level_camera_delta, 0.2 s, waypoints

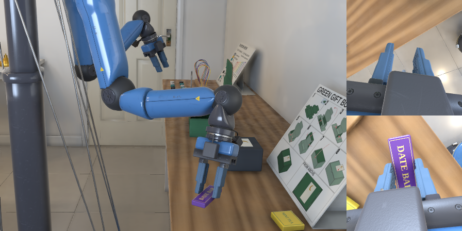R 94 433 898, -19 93 -32, -87 0 49, 35. L -42 274 1782, 40 91 12, -62 37 -70, 34. Base. Camera 1304, 1 27 96, 100 -2 0

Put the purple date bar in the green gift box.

R500492500499500500498 L499500500500500500500 B500500500
